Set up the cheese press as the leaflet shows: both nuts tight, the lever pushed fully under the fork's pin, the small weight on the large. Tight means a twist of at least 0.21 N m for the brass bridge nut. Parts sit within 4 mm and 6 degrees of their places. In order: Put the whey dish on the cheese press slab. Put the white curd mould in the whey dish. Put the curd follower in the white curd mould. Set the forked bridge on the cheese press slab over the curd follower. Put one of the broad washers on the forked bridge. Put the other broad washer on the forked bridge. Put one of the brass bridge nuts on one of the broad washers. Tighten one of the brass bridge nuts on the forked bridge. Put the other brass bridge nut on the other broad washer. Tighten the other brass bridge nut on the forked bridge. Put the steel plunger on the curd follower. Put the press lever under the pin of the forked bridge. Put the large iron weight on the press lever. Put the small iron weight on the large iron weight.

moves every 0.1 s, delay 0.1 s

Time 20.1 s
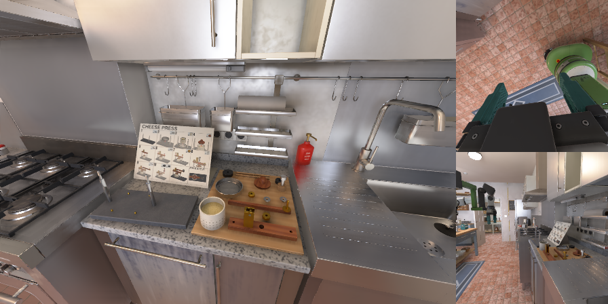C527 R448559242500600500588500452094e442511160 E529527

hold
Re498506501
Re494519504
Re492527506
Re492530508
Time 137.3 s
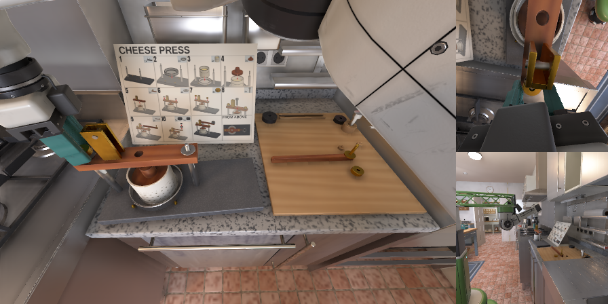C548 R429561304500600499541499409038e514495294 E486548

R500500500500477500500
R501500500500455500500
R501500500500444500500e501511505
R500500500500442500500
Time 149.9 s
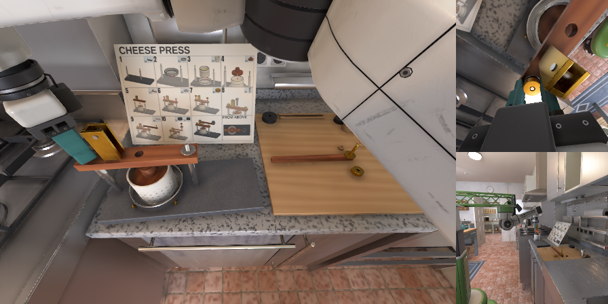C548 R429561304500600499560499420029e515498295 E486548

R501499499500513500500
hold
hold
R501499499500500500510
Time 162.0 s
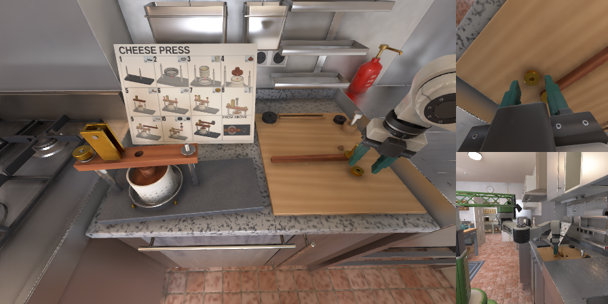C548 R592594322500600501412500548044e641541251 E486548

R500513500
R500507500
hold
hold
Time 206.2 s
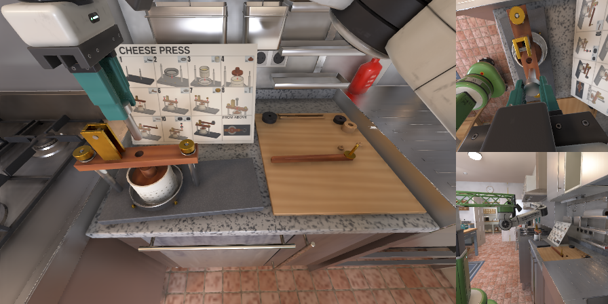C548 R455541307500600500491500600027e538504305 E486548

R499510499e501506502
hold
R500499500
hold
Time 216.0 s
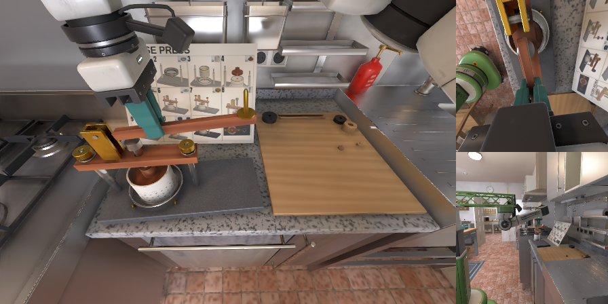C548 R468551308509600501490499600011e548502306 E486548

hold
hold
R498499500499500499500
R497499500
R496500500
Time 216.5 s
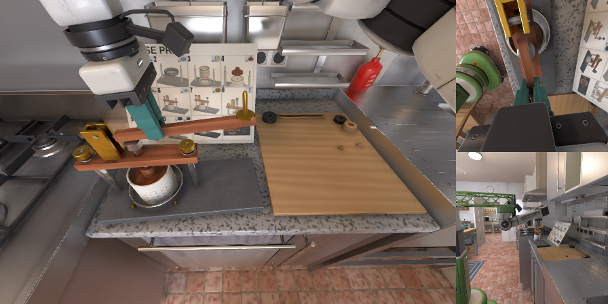C548 R467551308509600500490500600011e547502306 E486548

R496500499
R495500499
R495500499
R497500500500499500500
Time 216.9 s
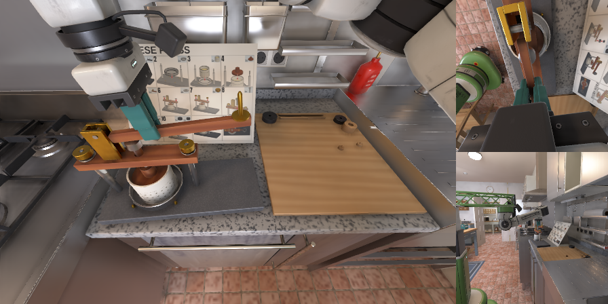C548 R465551308509600500490500600011e545502306 E486548

hold
R500499500
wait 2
R495500499
R490500499e490497498
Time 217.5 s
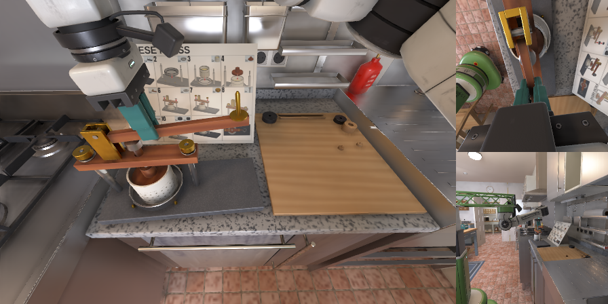C548 R464551308509600501490500599011e544502306 E486548

R488501499500500501500
R489501499500500503500
R492502499500500504500
R495502499500500505500
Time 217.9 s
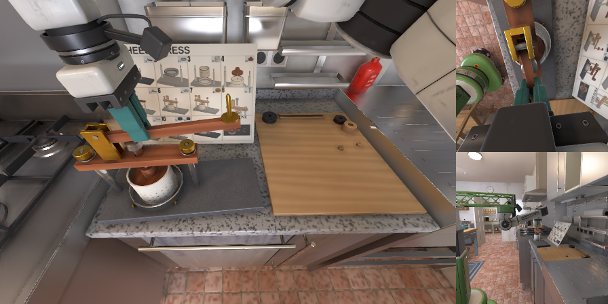C548 R460552308507600500489500599011e541503305 E486548

R498502499499500505500
R499501500499500504500
hold
hold
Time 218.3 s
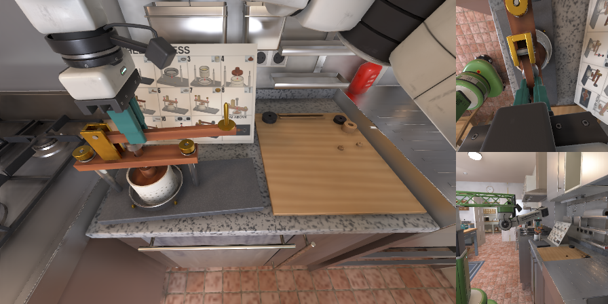C548 R459553307500600499489501599011e544505306 E486548

hold
R500500499500500500515
hold
hold
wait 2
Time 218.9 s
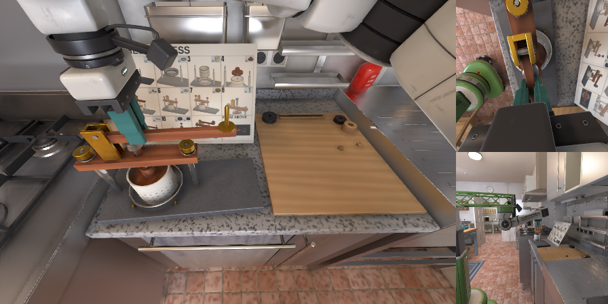C548 R459553307500600499489501599022e544505306 E486548

hold
hold
hold
R501491501500500500540
R503481501500500500540
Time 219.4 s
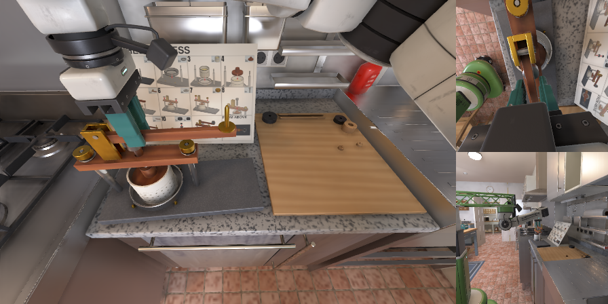C548 R459551307500600499489501599026e544504306 E486548

R509467504500500500540e507482495
R518459508500500500540e514476493
R531462515500500500540
R540472521500500500533
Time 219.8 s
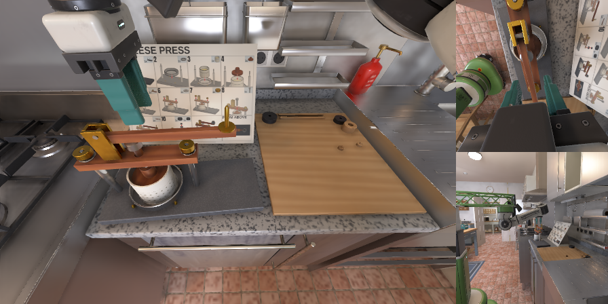C548 R466537311500600500489500599050e550496304 E486548

R547484526
R548494528e541502498
R548501530e539505498
R547503532e537508497
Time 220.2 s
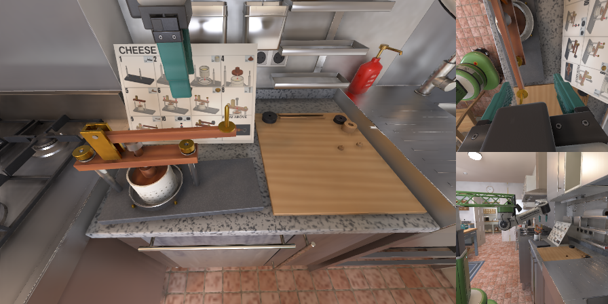C548 R486533323500600499489500599074e566497304 E486548

R546505534e532510497
R545506536e528508496
R543505538e525497492
R542504539e519495493
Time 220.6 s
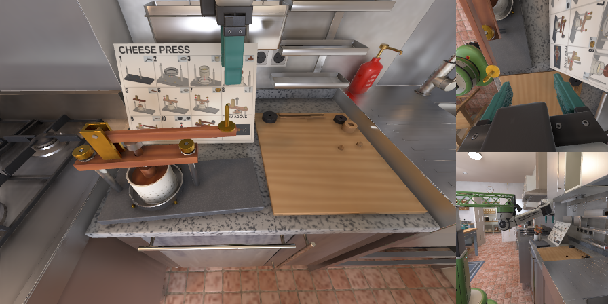C548 R505535338500600499489501599074e579499302 E486548

R540504540e514502496
R538506542e508508500
R536505544501500500500e503509502
R535505545e497508504
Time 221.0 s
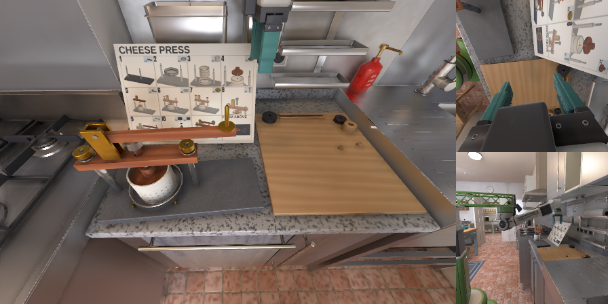C548 R521537356500600499489501599074e583501301 E486548

R533509546e491509506
R530514546
R526522543
R523531539
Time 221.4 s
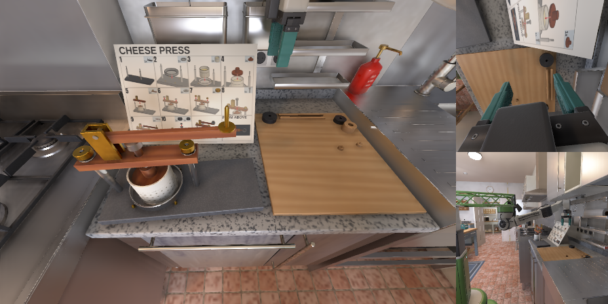C548 R534543376500600499489501599074e577506304 E486548

R517542531
R510549522e492525507
R504554512e501526504
R500556505e508528501
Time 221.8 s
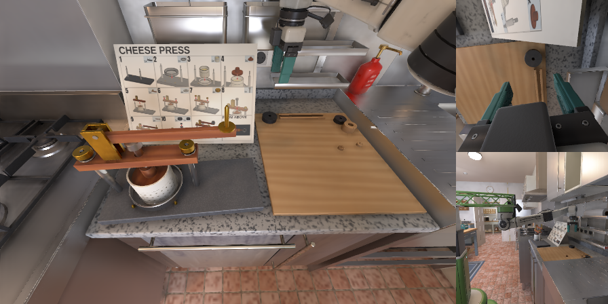C548 R539563385500600499489500599074e573517307 E486548

R500556501
R499552500
R499541499
R500526500
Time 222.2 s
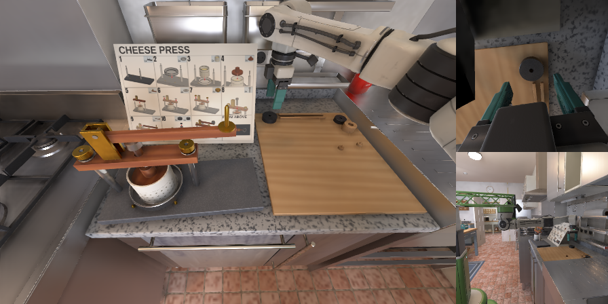C548 R539584386500600500489500599074e576529308 E486548

R500512500
hold
hold
hold
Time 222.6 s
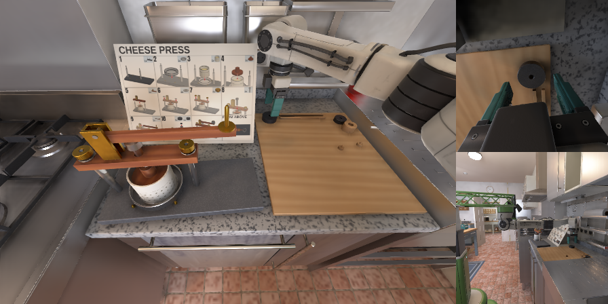C548 R539588386500600500489500599074e576531308 E486548

R500504499
R500511498
R500518499
R500521500e499509500
R500519500e499507500
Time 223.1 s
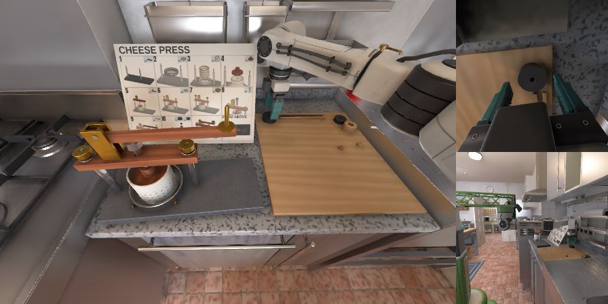C548 R539593385500600500489500599074e576534308 E486548

R500513500
R500507500
hold
hold
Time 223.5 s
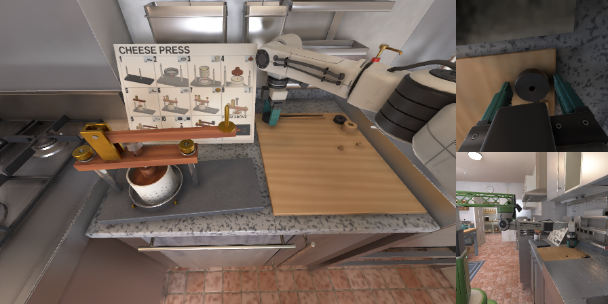C548 R539598385500600500489500599074e576536308 E486548

R500500499500500500470
hold
hold
R500499500
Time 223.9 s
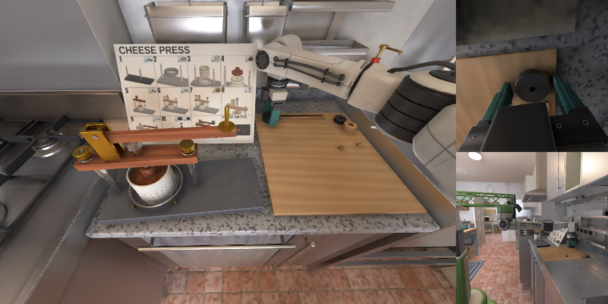C548 R539598385500600500489500599064e576536308 E486548

hold
hold
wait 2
R500491500
R500480500
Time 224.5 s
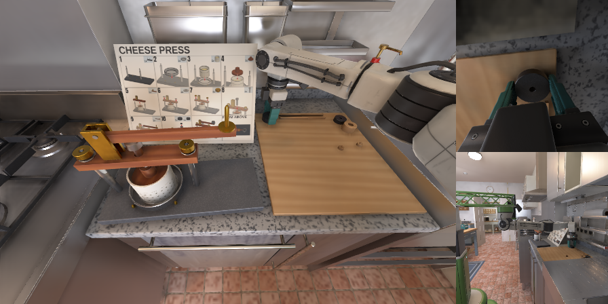C548 R539598385500600500489500599057e576536308 E486548

R500463500
R500450500
R500442500e498466499
R500441499
